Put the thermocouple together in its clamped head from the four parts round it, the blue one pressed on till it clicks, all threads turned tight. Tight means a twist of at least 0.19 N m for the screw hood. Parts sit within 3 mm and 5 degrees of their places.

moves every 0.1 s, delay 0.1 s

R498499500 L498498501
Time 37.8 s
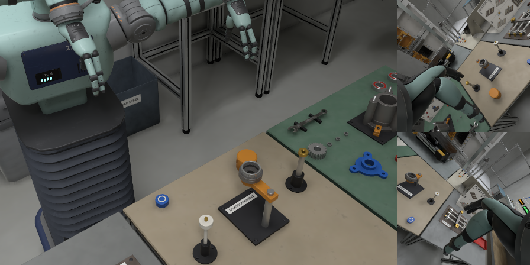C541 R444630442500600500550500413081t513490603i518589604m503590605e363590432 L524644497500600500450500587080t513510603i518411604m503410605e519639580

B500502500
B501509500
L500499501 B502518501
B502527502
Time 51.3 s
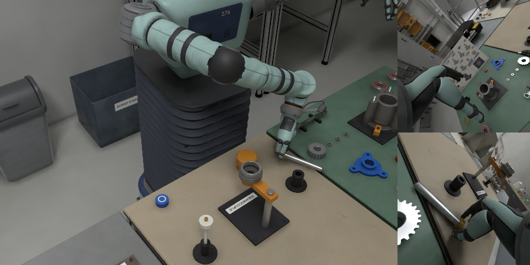C541 R563727488500600500453500412018t513519605i513561605m505537563e515648482 L627644551500600500447500585080t513510603i518411604m503410605e620639634

Rt500504500i500495500
Rt500505500i500493500
Rt500500499i500495500
Rt500504499i500495499m500500499
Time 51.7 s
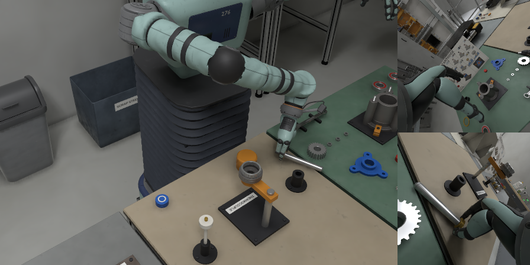C541 R563727488500600500453500412013t513522605i513557606m505537563e515648482 L627644551500600500447500585080t513510603i518411604m503410605e620639634

Rt500509498i501491497m500500497
Rt501510498
Rt501511498i502491498m500500497
Rm500500497
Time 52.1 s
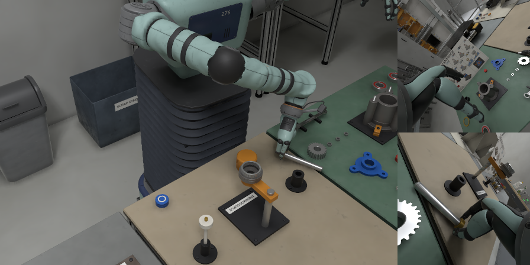C541 R563727488500600500453500412012t513522605i513555605m505537560e515648482 L627644551500600500447500585080t513510603i518411604m503410605e620639634

Rt501510498
Rm500500497
hold
R498497500
R498489500t500508498i500491497m500500498
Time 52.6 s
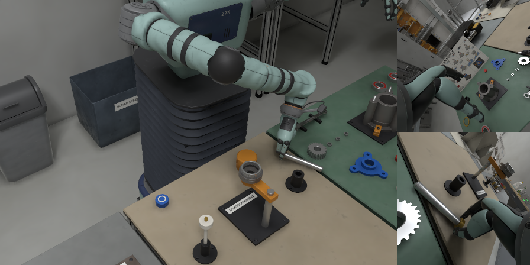C541 R563727488500600500453500412011t513522605i513556606m505537556e515648482 L627644551500600500447500585080t513510603i518411604m503410605e620639634

R499480501i500492498m500500498
R499474500t500507498m500501498e497486497
R499472500i501493498
R500471500m500500501
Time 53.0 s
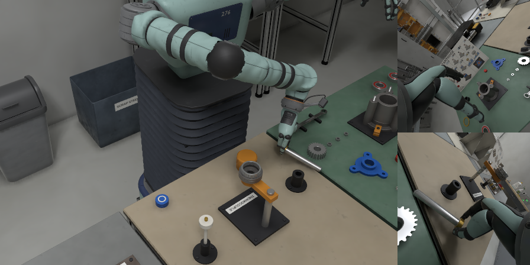C541 R563720488500600500453500412012t513522605i512556606m505537554e514643481 L627644551500600500447500585080t513510603i518411604m503410605e620639634

R501472499
R504473497t501507499i501494499
R508475495
R513478493
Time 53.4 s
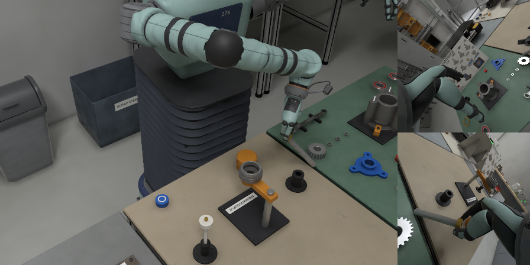C541 R564709487500600500453500412012t512522604i513555605m505537555e513635481 L627644551500600500447500585080t513510603i518411604m503410605e620639634

R516482491
R518487489
R520492489
R518495490
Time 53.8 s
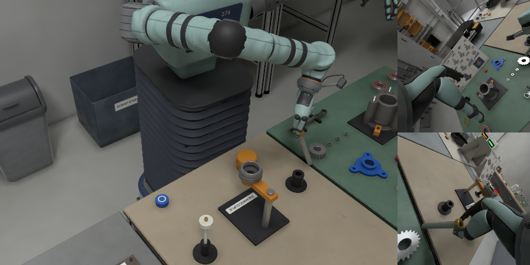C541 R571701483499600500453500412012t512522605i513556606m505537555e516631485 L627644551500600500447500585080t513510603i518411604m503410605e620639634

R515497492
R510495494
R505493497
R502491499
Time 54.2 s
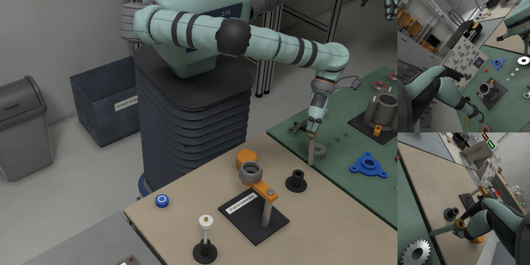C541 R579700480499600501453500412012t513522605i513556606m505537555e520633490 L627644551500600500447500585080t513510603i518411604m503410605e620639634

R499490500
R498492500
hold
hold
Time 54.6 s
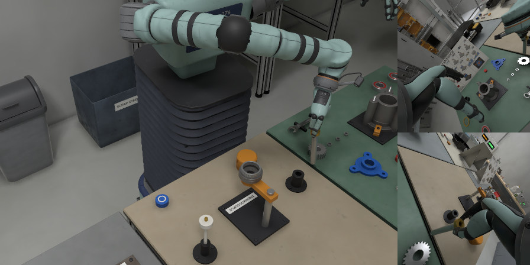C541 R580697479500600500453500412012t513522605i513556606m505537555e520631491 L627644551500600500447500585080t513510603i518411604m503410605e620639634

hold
Rt501510497i501490497
Rt501512497i501488497m500500499
Rt501512497i502487497
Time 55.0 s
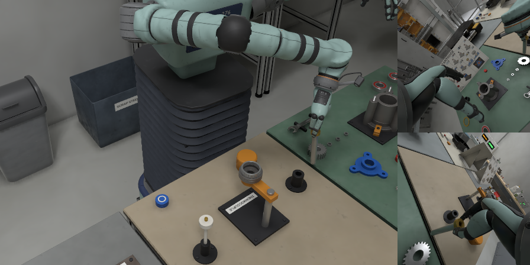C541 R580697479500600500453500412011t513523605i513556606m505537555e520631491 L627644551500600500447500585080t513510603i518411604m503410605e620639634

Rm500501498
Rt501512497i502488496
hold
R498496501
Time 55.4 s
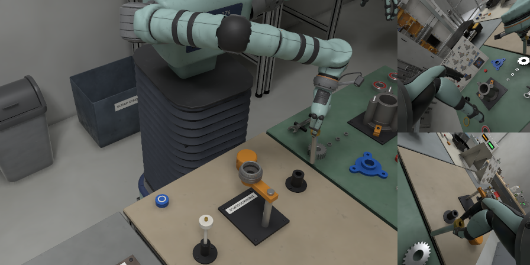C541 R580697479500600500453500412011t513523605i513555606m505538553e520631491 L627644551500600500447500585080t513510603i518411604m503410605e620639634

R498485501
R498473500
R495465497500498500500e493480499
R489460493500495501500e487476493
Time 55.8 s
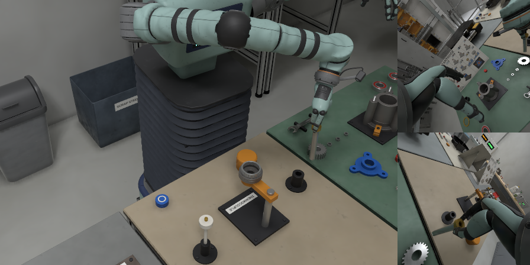C541 R580691479500600500453500412011t513523605i513555605m505538553e519627491 L627644551500600500447500585080t513510603i518411604m503410605e620639634

R480460485499492501500
R472462478499490502500
R466466473500489502500
R464469471500489502500
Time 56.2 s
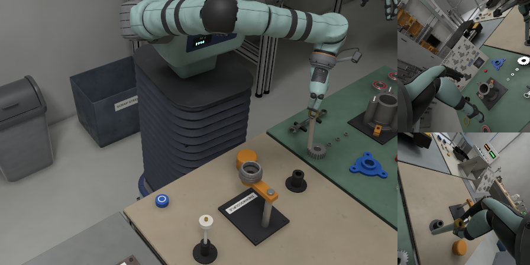C541 R572675473499600499464498407011t513523605i513555605m505538553e509615485 L627644551500600500447500585080t513510603i518411604m503410605e620639634

R463471471499489503500
R462474470499489503500
R461476469499489502500e455490482
R461478469499489502500
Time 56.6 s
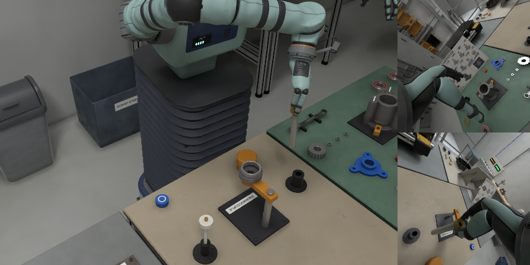C541 R556663459496600497480497402011t513523605i513555605m505538553e489604476 L627644551500600500447500585080t513510603i518411604m503410605e620639634

R460483468500489502500
R460487468500490503500
R465496473499491502500
R473503480499493501500
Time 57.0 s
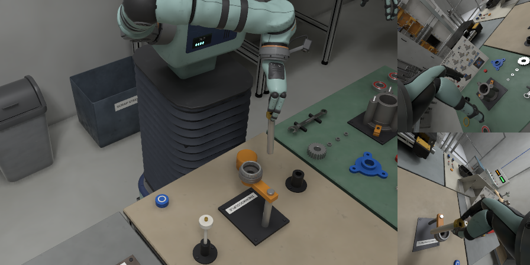C541 R539656445493600496497496400011t513523605i513555605m505538553e468602469 L627644551500600500447500585080t513510603i518411604m503410605e620639634

R484507488500495501500
R494507496500497501500
R498504500
hold
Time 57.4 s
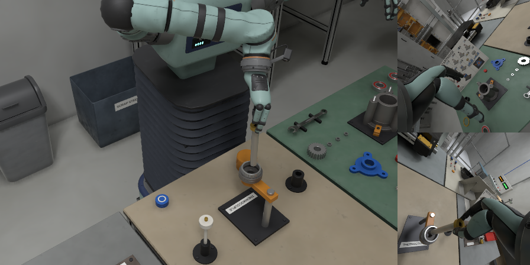C541 R532659439493600495506495400011t513523605i513555605m505538553e459605467 L627644551500600500447500585080t513510603i518411604m503410605e620639634

R499498501
hold
R498499500
R499506499501500503500
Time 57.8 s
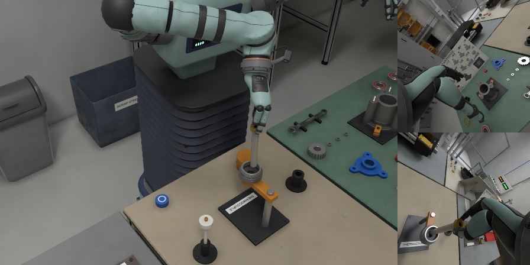C541 R532659439492600494506495400011t513523605i513555605m505538553e459605467 L627644551500600500447500585080t513510603i518411604m503410605e620639634

R500512499501500505500
R500513500501500504500
R499513501
R499517501
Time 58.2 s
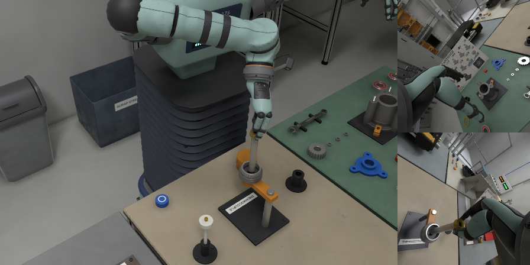C541 R532664438487599496506497400011t513523605i513555605m505538553e462606466 L627644551500600500447500585080t513510603i518411604m503410605e620639634

R498522500
R498531500
R499537500
R499534501
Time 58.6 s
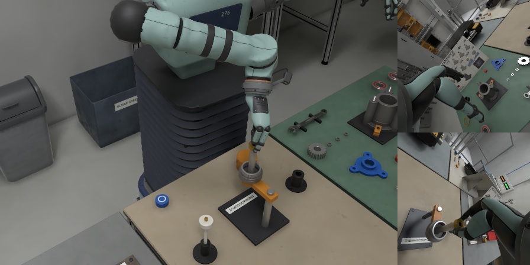C541 R532675438487599496506497400011t513523605i513555605m505538553e464611464 L627644551500600500447500585080t513510603i518411604m503410605e620639634

R498527501
R499517501
R499509501
hold
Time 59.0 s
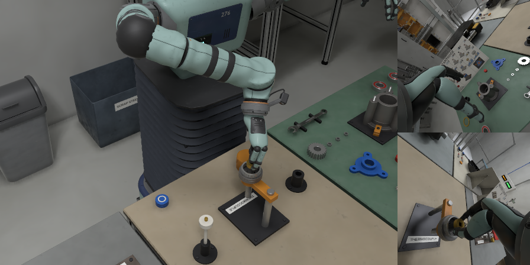C541 R532688438487599496506497400011t513523605i513555605m505538553e466617461 L627644551500600500447500585080t513510603i518411604m503410605e620639634

R498499500
hold
hold
Rt500509498i501491498
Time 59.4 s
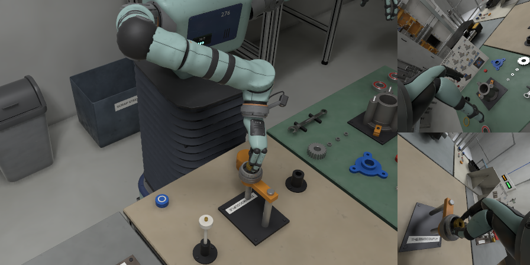C541 R532689438487599496506497400011t513523605i513555605m505538553e467618461 L627644551500600500447500585080t513510603i518411604m503410605e620639634

Rt500503499i500497499
Rt500499500i500501500
Rt500499500i500501500
Rt500498500i500502500
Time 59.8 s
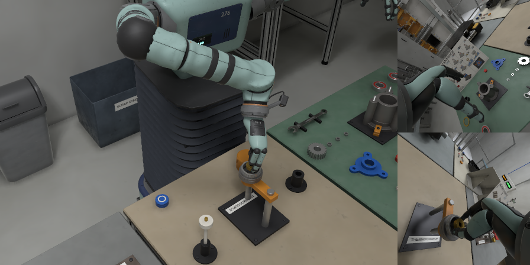C541 R532689438487599496506497400013t512521605i512556605m505538553e467618461 L627644551500600500447500585080t513510603i518411604m503410605e620639634

Rt500497500i500503500m500499503
Ri500503500m500500505
Rm500500505
Rm500500505
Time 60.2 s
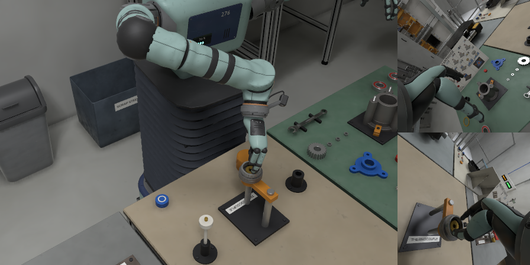C541 R532689438487599496506497400016t512519605i512559605m505537555e467618461 L627644551500600500447500585080t513510603i518411604m503410605e620639634

Rm500500502
Rm500500502
Rm500500502
hold
Rt500498500i500502500
R498491500501497497500t500492500i500508500m500500501
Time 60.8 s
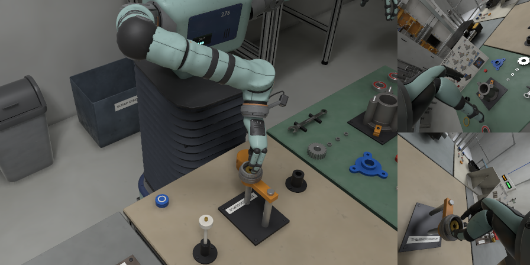C541 R532689438487599496506497400017t512519605i512560605m506537561e467618461 L627644551500600500447500585080t513510603i518411604m503410605e620639634

R497482500502493494500t500492500i500508500
R494474497503489492500i500506500m500499501
R490472491503487492500
R485479485503487494500
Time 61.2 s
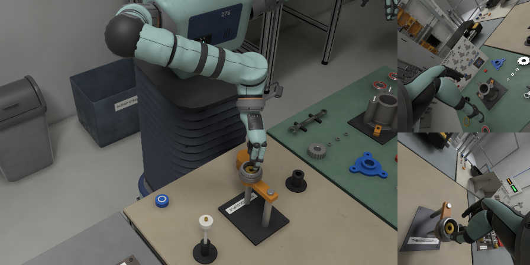C541 R532682438495600498516499401028t512511605i512567605m506537562e458616461 L627644551500600500447500585080t513510603i518411604m503410605e620639634

R482488481502488497500
R486493484500491499500
R491496490500495500500
R496498496500498500500
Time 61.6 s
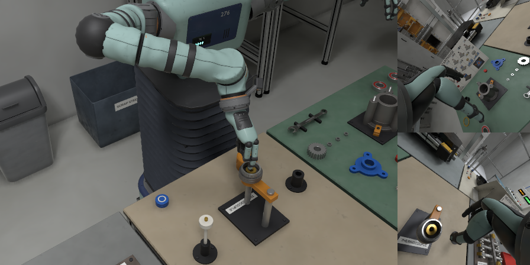C541 R526676431500600500533500406029t512511605i512568606m506536562e445617462 L627644551500600500447500585080t513510603i518411604m503410605e620639634

hold
hold
R498499501
hold
Rt500497500i501503500m499500503
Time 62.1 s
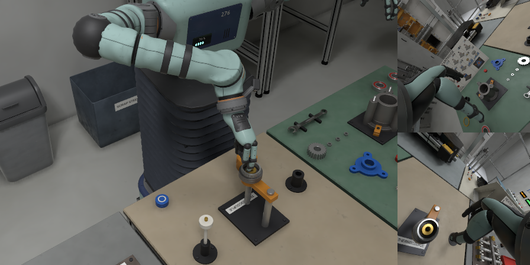C541 R525676430500600500535500406029t512511605i512568606m506536562e443618462 L627644551500600500447500585080t513510603i518411604m503410605e620639634

Rt500491501i502510501m499502518
Rt501484500i504516500m498519535
Rt501483498i504516498m498547537
Ri503510498m499545523
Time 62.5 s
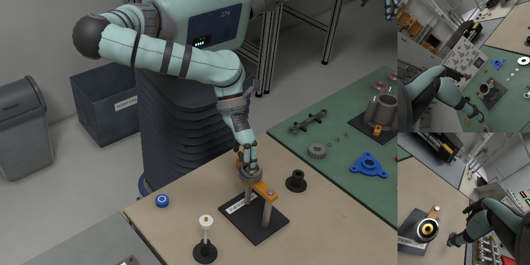C541 R525676430500600500535500406053t513498605i515582606m504545591e443618462 L627644551500600500447500585080t513510603i518411604m503410605e620639634

Rm500531508
Rm501516500
Rt500498500
Rm500504499
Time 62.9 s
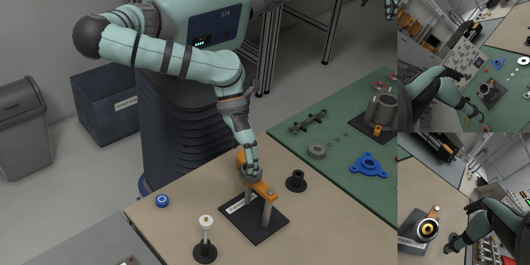C541 R525676430500600500535500406081t513490603i517589604m504587606e443618462 L627644551500600500447500585080t513510603i518411604m503410605e620639634

Rt500503501i500499500m500500499
R494498494500499500500t500513501i500494501m500493500
R486498484500497500500t500516501i500489501m500488500
R477500474500495500500t500513500i500486500m500488500
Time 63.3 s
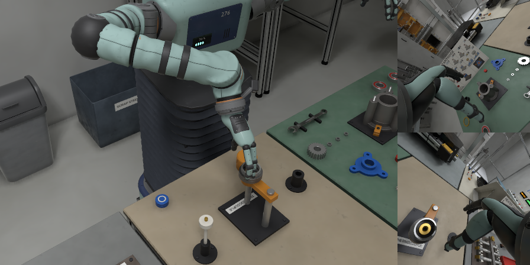C541 R524676428500600500536500407075t513497605i517585605m504585605e443618462 L627644551500600500447500585080t513510603i518411604m503410605e620639634

R470503466500493500500t500506500i500488500m500488500
R468508462500492500500t500506500i500495500m500493500
R469513462500492499500i500495500m500495500
R475519470500493499500i500498500m499500500
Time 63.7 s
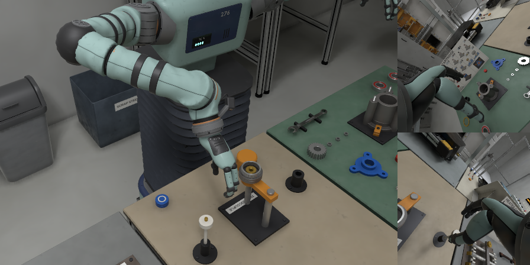C541 R511679412500600500546501411051t513508604i517572605m504572605e434622463 L627644551500600500447500585080t513510603i518411604m503410605e620639634

R483522481499495500500t500506500i500495500m500499500
R490519490499497500500t499500500i500499500m500497500
R495512497500498500500m500498500
R498505501t500498500m500498500
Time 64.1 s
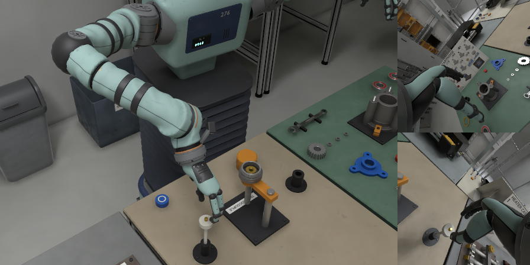C541 R505688404500600500552500415045t513512605i517568605m503570605e431627462 L627644551500600500447500585080t513510603i518411604m503410605e620639634

hold
R500499501
hold
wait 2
R499507501
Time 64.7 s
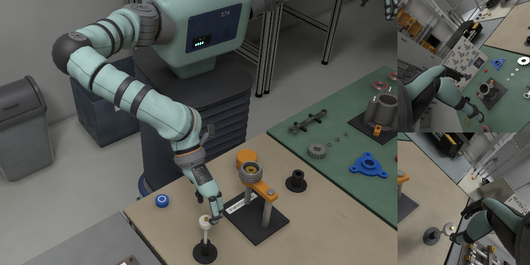C541 R505689404500600500553500415046t513510605i517569605m503569605e431628462 L627644551500600500447500585080t513510603i518411604m503410605e620639634

R499515502t500503500i500497500m500497500
R499519502t500508500i500492500m500492500
R499518501t500506500i500494500m500494500
R499513501t500505500m500499500
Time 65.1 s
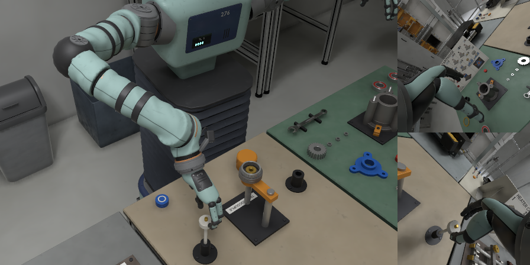C541 R505695405500600500553500415040t513513605i517565605m503565605e431631461 L627644551500600500447500585080t513510603i518411604m503410605e620639634

R499506501t500501500i500498500m500498500
R499502501t500504500i500495500m500495500
Rt500504500
Rt500502500i500498500m500498500
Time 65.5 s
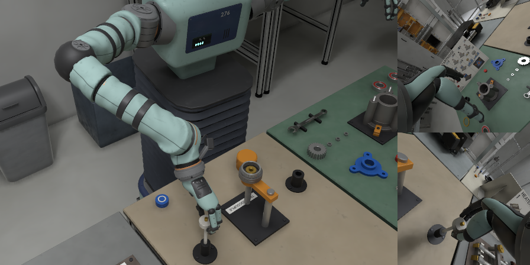C541 R505699405500600500553500415031t513517605i517560605m503561605e431632460 L627644551500600500447500585080t513510603i518411604m503410605e620639634

Rt500506499i500497499m500499499
Rt501512497i500494498m500497498
Rt501515496i500491498m500496499
Rm500496499
Rt501514497i500490498m500494499
